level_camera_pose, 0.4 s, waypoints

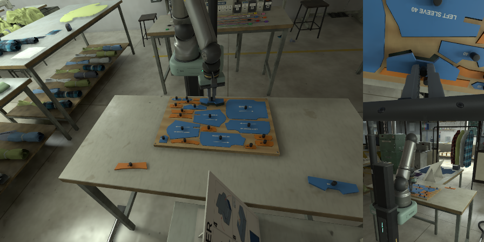R 77 561 699, 0 100 0, -100 0 -9, 10. Base. Camera 616, -9 71 70, 99 12 0
R519640425500600500400500491010 B500500500

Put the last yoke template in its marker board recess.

R520643425500600500400500491000
